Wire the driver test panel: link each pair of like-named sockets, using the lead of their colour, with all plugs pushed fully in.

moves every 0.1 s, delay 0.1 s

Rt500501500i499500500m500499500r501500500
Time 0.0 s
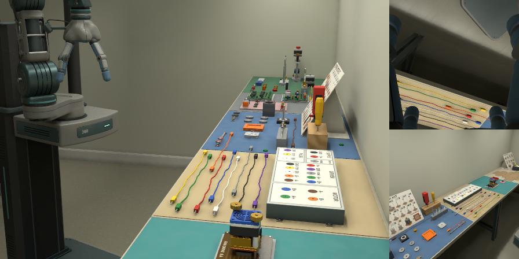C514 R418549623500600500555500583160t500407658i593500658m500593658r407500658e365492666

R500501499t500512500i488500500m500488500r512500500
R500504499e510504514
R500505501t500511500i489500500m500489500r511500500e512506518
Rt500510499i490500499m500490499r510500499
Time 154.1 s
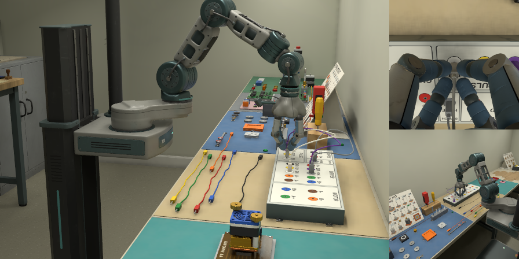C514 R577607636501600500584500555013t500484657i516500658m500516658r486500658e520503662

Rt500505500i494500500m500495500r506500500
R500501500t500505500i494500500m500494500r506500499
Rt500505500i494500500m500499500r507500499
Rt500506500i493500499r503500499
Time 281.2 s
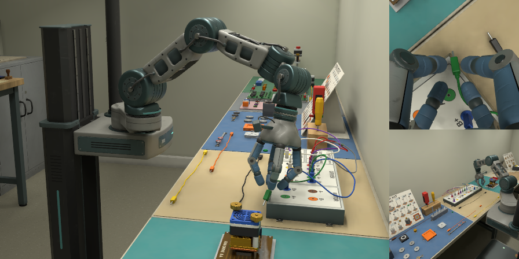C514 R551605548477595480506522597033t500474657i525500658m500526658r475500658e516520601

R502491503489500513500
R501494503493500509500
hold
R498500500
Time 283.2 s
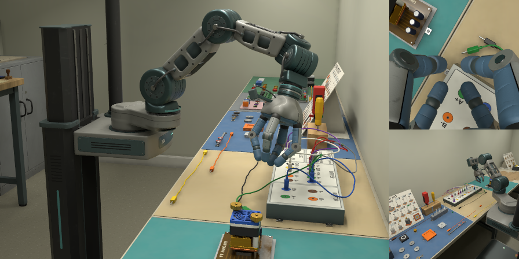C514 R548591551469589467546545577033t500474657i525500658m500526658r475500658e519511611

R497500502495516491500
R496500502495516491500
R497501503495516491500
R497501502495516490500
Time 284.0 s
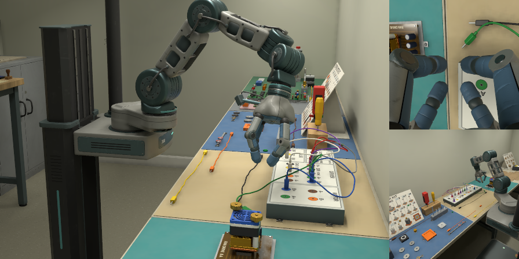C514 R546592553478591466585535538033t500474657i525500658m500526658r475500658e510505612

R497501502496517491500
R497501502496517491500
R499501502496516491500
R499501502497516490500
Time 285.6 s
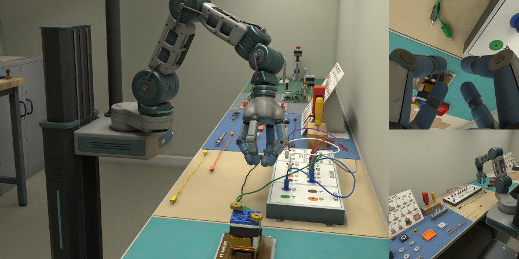C514 R544594555494593463580482443033t500474657i525500658m500526658r475500658e497498614

R499500500499516491500
R500500500499516491500
R500500500499516490500
R499500500500517490500
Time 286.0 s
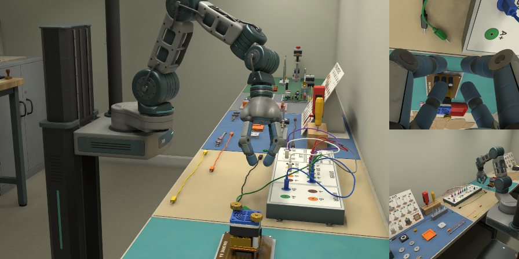C514 R544594555498593462561471426033t500474657i525500658m500526658r475500658e495497615

R499499499500517490500
R499500499500516491500
R499499500500516490500
R499499499500516490500
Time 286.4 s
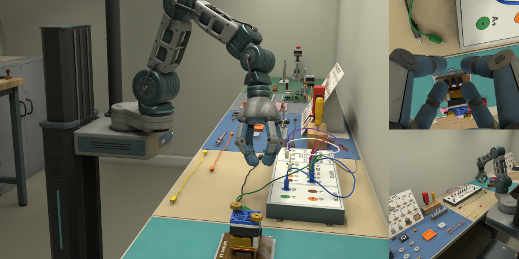C514 R544594555502592462535464414033t500474657i525500658m500526658r475500658e493496615

R499499499500516490500
R499499499501516490500
R498499499501516490500
R499499498501516490500e493499499
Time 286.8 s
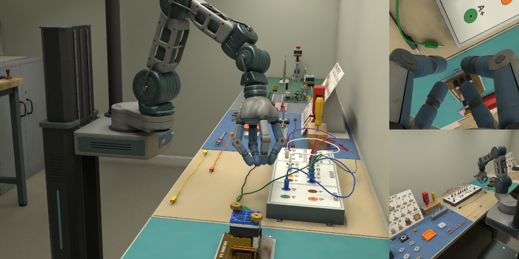C514 R544593554507592461508461408033t500474657i525500658m500526658r475500658e491495616

R499499499501516490500
R498499499501516490500
R498499499501516490500
R498499499502516491500
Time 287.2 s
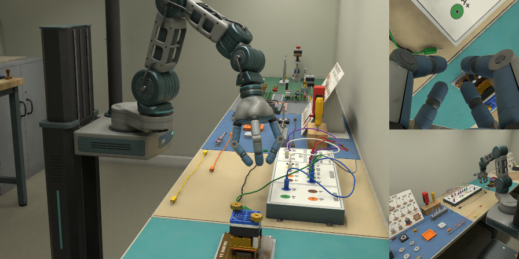C514 R543593554511591460479463409033t500474657i525500658m500526658r475500658e488495616

R498498498502516490500
R498498497502516490500
R497499498502516490500
R497499498503516490500
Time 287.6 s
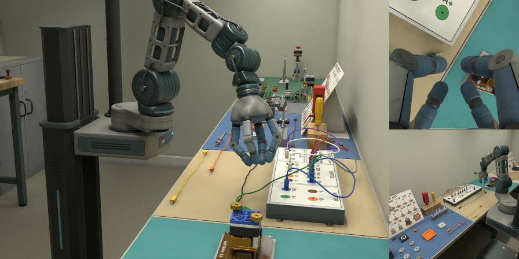C514 R542592553515590460453471417033t500474657i525500658m500526658r475500658e486494617

R497498498503516490500
R497499498503516490500
R497499498503515490500
R497498498503515490500
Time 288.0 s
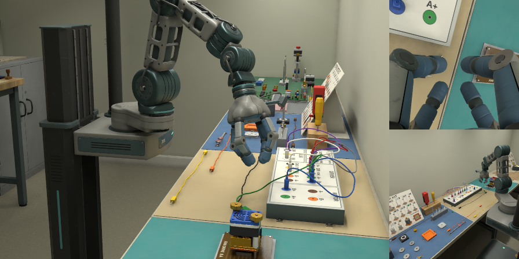C514 R541592552519590460431483430033t500474657i525500658m500526658r475500658e484493618

R496499498503515491500
R499500499502509494500
R500500500
hold
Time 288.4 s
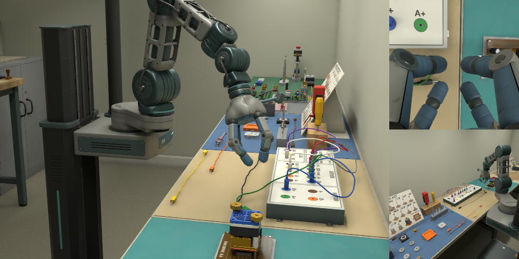C514 R540591551522589460419494442033t500474657i525500658m500526658r475500658e483493618

hold
R498499499501507496500
R497499498503513491500
R496499498504515490500
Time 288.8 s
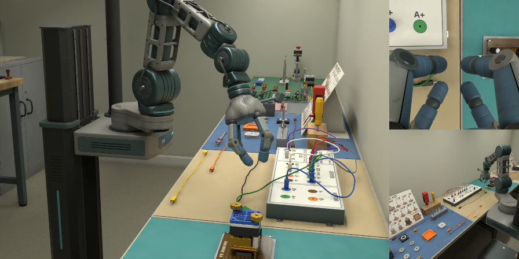C514 R540591551523588459415498448033t500474657i525500658m500526658r475500658e482493619

R496499498504516490500e492499499
R496499498504516490500e492499500
R495499498504515489500
R496501499505515489500
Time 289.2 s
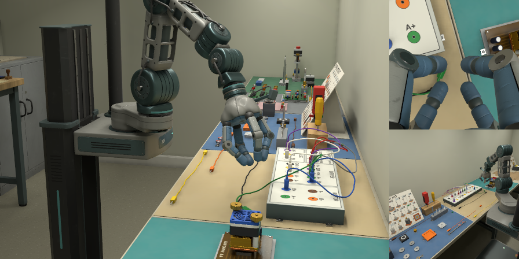C514 R538591550527587459406514469033t500474657i525500658m500526658r475500658e479493619

R496505498505515490500
R496514498505515490500
R496524498505515490500
R497534499504511492500
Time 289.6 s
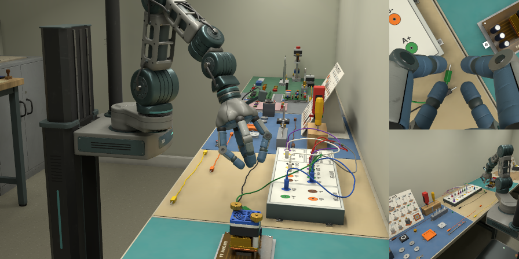C514 R537595549531586458405531493033t500474657i525500658m500526658r475500658e480493617

R497539500502507495500
R499534500501504497500
R499525501
R499513500
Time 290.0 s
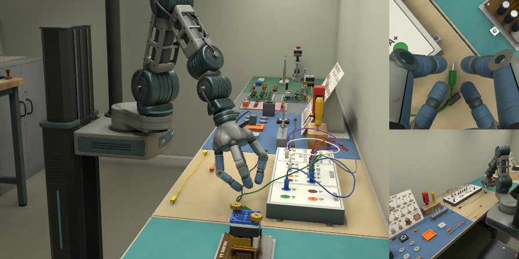C514 R536610549533585458407537503033t500474657i525500658m500526658r475500658e487496608

hold
hold
hold
R501506499504502501500
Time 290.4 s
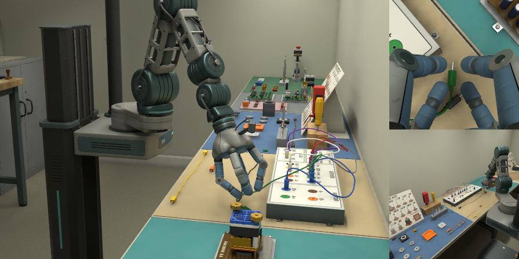C514 R536612549533585458407537503033t500474657i525500658m500526658r475500658e488497607

R501513497508504503500
R501517496510504503500
R500516496510503502500
R499514497506502501500
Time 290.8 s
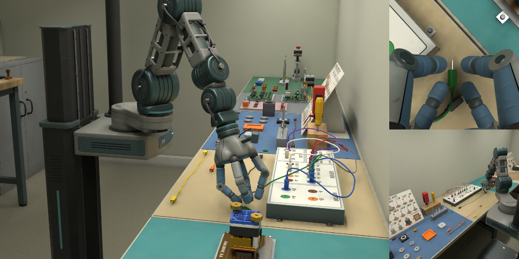C514 R536618548527591468406533513033t500474657i525500658m500526658r475500658e491500601

R500513499502501501500
R501511501
R500508501
hold
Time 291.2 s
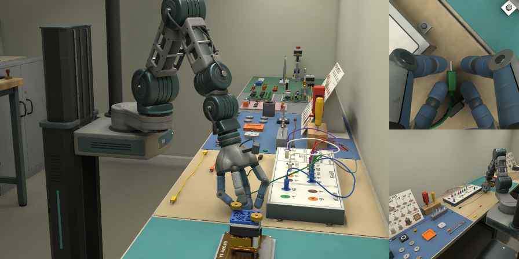C514 R536623548526592469406532514032t500474657i525500658m500525657r475500658e494502598

R500501500
hold
Rt500504501i495500500m500496501r505500500
R500502500
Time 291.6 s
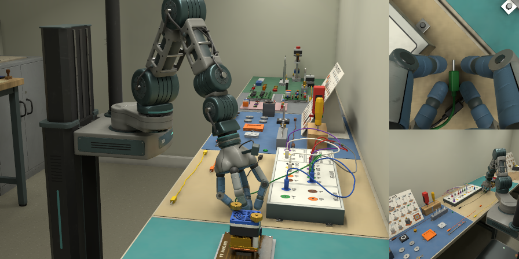C514 R536623548526592469406532514030t500475657i524500658m500524657r475500658e494503598

Rt500505500i495500500r505500500
Rt500506500i495500500r501500500
Rt500506500i495500500m500501500
Rt500506500i495500500
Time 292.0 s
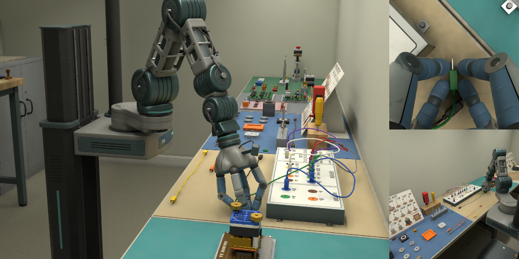C514 R536623548526591469406532514019t500482658i518500658m500520657r478500658e494503598

Rt500506500i495500500
Rt500506500i495500500
Rt500501500i495500500
Rt500500499i494500500
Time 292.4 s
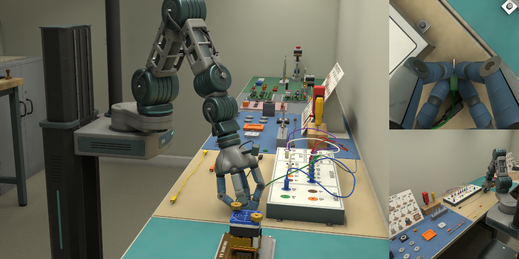C514 R536623548526591469406532514014t500487658i513500658m500520657r478500658e494503598

Ri494500500
Rt500505498i495500497m500496499r505500498
Rt500507497i492500495m500493497r509500496
hold
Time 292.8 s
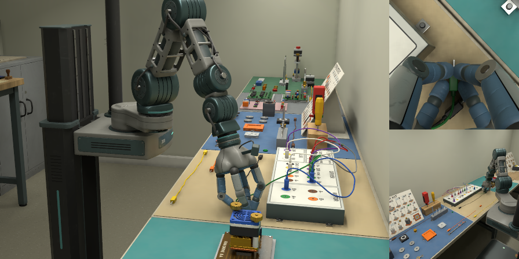C514 R536623548526591469406532514012t500488657i510500658m500519657r479500657e494503598

Rt500505498
Rt500506497i492500495m500494497r508500496
Ri491500495m500493497r509500496
Rt500507496i490500494m500491496r511500495
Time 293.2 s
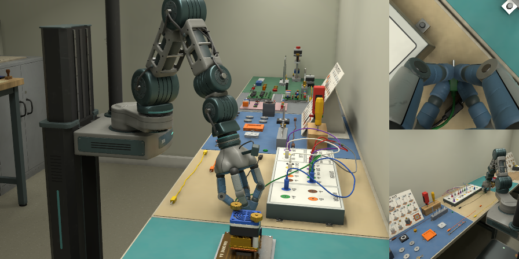C514 R536623548526591469406532514010t500489657i509500657m500518656r480500657e494503598

Ri489500494m500490496r512500495
Rt500508496i488500493m500489495r513500494
Ri487500492m500489494r514500493
Rt500509495i486500491m500487493r515500492
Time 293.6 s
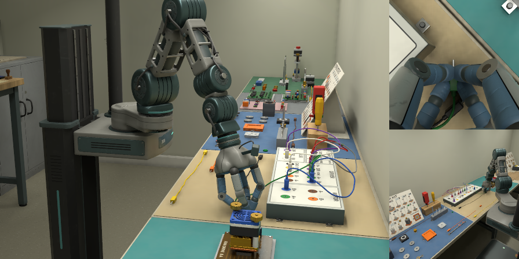C514 R536623548526591469406532514009t500490656i509500656m500517656r481500657e494503598

Rt500510495i485500491m500486493r516500492
Rt500511494i484500490m500486492r517500491
Ri483500490m500485492r518500491
Rt500512494i482500489m500483491r519500490
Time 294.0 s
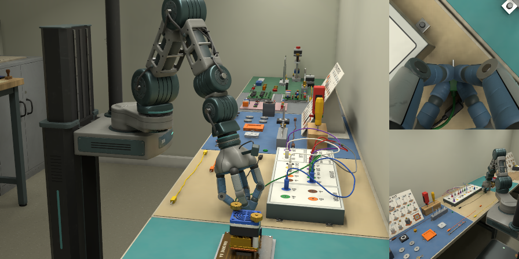C514 R536623548526591469406532514008t500490656i509500656m500517656r481500657e494503598

hold
hold
Rt500512493
R500500500
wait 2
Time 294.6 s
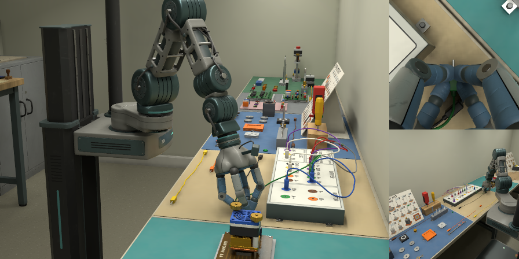C514 R536623548526591469406532514007t500491656i509500656m500517656r481500656e494503598

R500498500
R500494500
R500487500
R500479500501500502500
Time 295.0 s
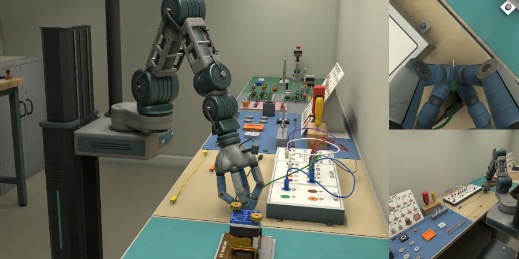C514 R536621548526591469406532514007t500491656i509500656m500517656r481500656e493501599

R500473500503500505500
R501470499504499508500t500513493i480500488m500482490r520500489
R501477499504499507500t500514491i477500485m500480488r523500487
R501489500503500504500t500516490i475500483m500477486r526500485
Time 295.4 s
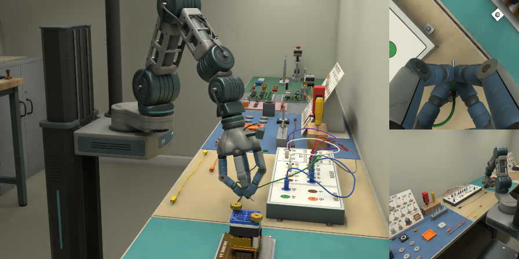C514 R536610548519595474404523515007t500491656i509500656m500517656r481500656e490498605

Rt500515491i477500484m500479487r524500486
Rt500512493i482500488m500484491r519500490
hold
R500493500
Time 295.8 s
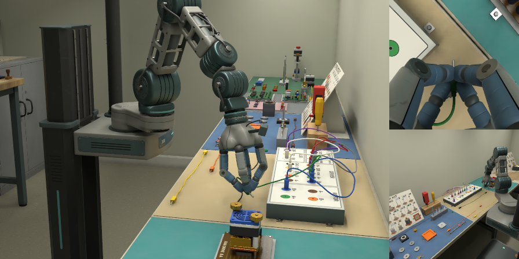C514 R536609548517595475404521515007t500491656i509500656m500517656r481500656e491498605

R500482500499499500500
R501469500499495501500e486492511
R503460501499490502500e483492513
R504462500498486503500i480500488m500482490r520500489
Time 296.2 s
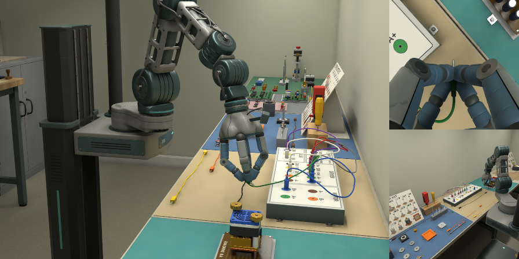C514 R536597548518595475402520508007t500491656i509500656m500517656r481500657e485495610

R506474502497483503500t500514491i478500485m500480488r523500486
R506487502497482503500t500516490i475500483m500477486r526500485
R505495502498482503500t500517489i474500481m500476485r527500483
R506499502498482503500
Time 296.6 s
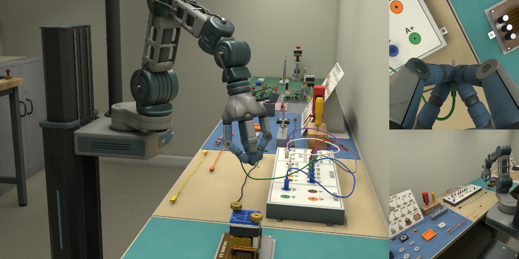C514 R538590549520595476403516481007t500491656i508500656m500516655r482500656e483494612

R507500503497482503500
R506501503497482503500i474500482
R506500503497482503500
R506500502496482503500
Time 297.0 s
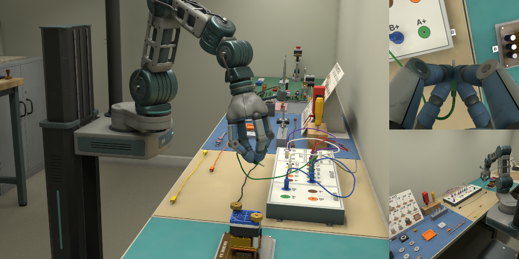C514 R541590550522595478411510455006t500491656i508500656m500516655r482500656e483495611

R505500503496482502500
R505501503497482502500
R505500503497482503500
R505500503496482503500
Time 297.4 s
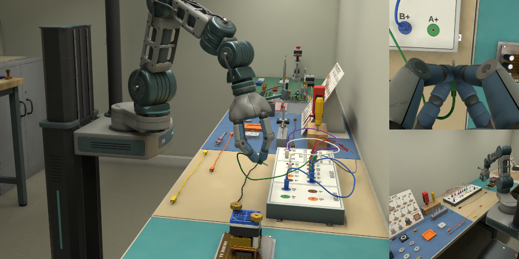C514 R544590551524595479426503433006t500491656i508500656m500516655r482500656e483495611

R505500503496482502500
R504501503496482502500
R504501502496482503500
R504501503496482503500
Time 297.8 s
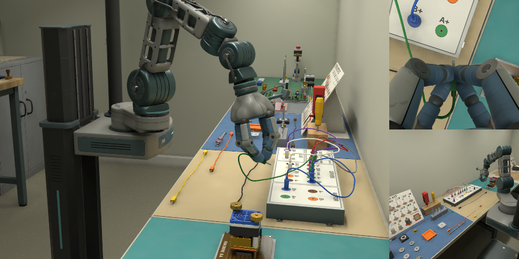C514 R546590552526594479447496415006t500491656i508500656m500516655r482500656e483495610

R504500503496482502500
R504500503496482502500
R504500503495482502500
R504501502495482502500
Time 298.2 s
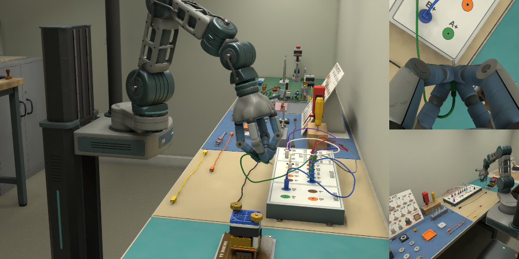C514 R547590554528594481472489405006t500491656i508500656m500516655r482500656e482495610

R503501502495482502500
R503500502495482502500
R504500503495482502500
R504500503495482502500e497501495
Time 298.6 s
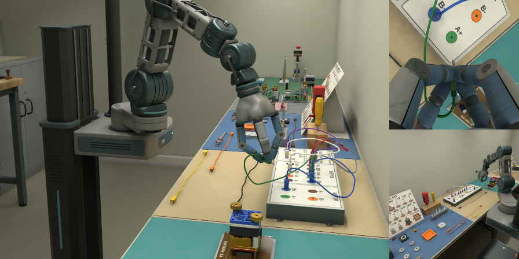C514 R549590555531593481499481402006t500491656i508500656m500516655r482500656e482495609

R503501502495482502500
R502501501495482502500
R503501502495482502500t500515491i477500484m500479487r524500486
R503501502495483502500t500517490i474500482m500476485r526500484
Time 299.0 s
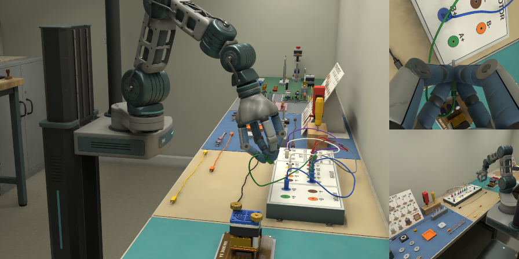C514 R550591556532593483526474407006t500491656i508500656m500516655r482500656e481495607

R502500501495483501500
R502500501495482501500
R503501501494482502500
R503501501494482502500
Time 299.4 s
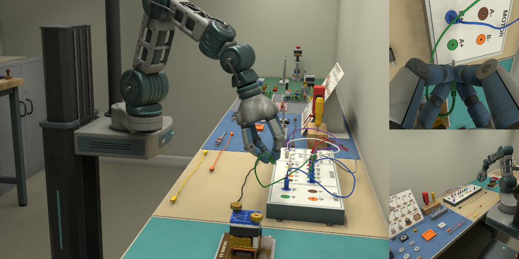C514 R552591556535593484550468420006t500491656i508500656m500516655r482500656e481496606

R502501501494483501500
R502501500494483501500
R502501500494482502500
R503501501494482502500
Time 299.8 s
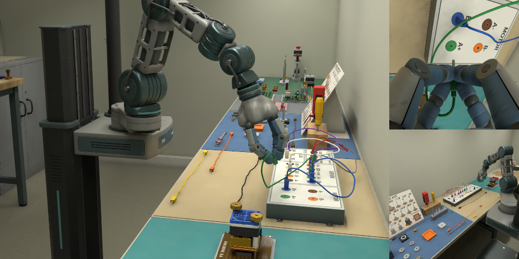C514 R553592556536592485570463439006t500491656i508500656m500516655r482500656e480496605

R503500500494483501500
R503500499494483501500
R502500499494483501500
R502501500493482501500
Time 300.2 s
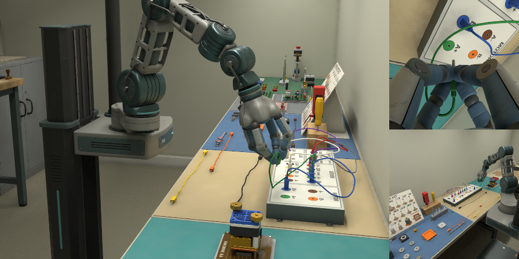C514 R554592556538591487584459463006t500491656i508500656m500516655r482500656e480497604

R503501500493482501500
R503501499493483501500
R503501499493483501500
R503500499493483501500
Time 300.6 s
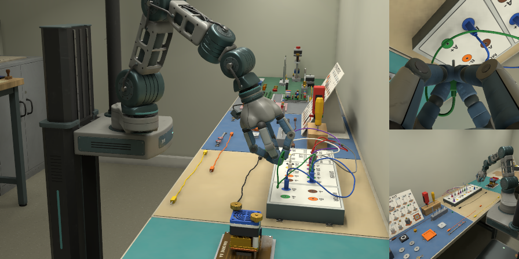C514 R555592556540591487591458491006t500491656i508500656m500516655r482500656e480497603

R503500499493483501500
R503500499493483500500
R503501498493483500500
R503501498493483501500
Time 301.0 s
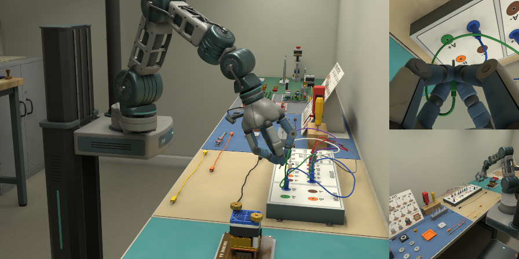C514 R556592555543590489590460519006t500491656i508500656m500516655r482500656e480498601

R504500499493483501500
R503501498492483501500
R502505498492483500500
R502515498494485500500
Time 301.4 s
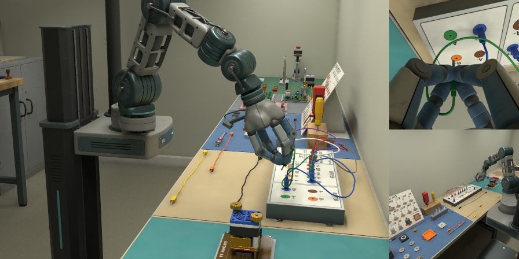C514 R558594555544589490582465546006t500491656i508500656m500516655r482500656e480499600

R501528499495489500500
R501533500497494500500
R500528500t500515491i477500484m500479487r524500486
R499518500500499500500t500517490i474500482m500476485r527500484
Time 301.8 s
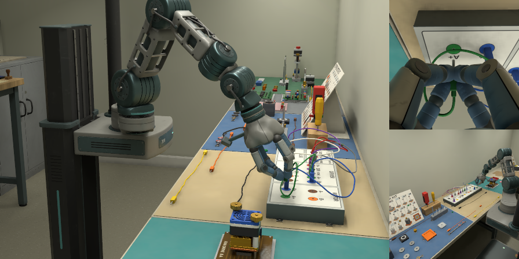C514 R559606554545589491576467556006t500491656i508500656m500516655r482500656e485503595

R499508500t500515491i477500484m500479487r523500486
Rt500511494i482500489m500484491r519500490
hold
hold
